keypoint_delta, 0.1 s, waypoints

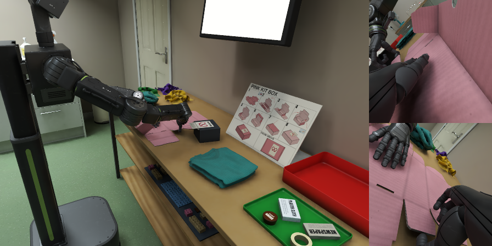R -29 594 1304, -1 98 22, -9 -22 97, 31, tips 16 10 91, 13 69 91, 5 37 62, -8 34 55, -18 33 50. L -220 647 1425, 12 98 -16, -55 20 81, 26, tips 47 -87 62, 22 -120 81, 4 -130 84, -15 -121 82, -34 -104 70. Base. Camera 1379, 0 40 92, 100 0 0

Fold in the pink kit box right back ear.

R501516499501502494499500503t497500500i500500500m500500500r499500500l500500500 L502514496494498501478509524t499499500i500506506m507529521r501507508l500500500 B500501500
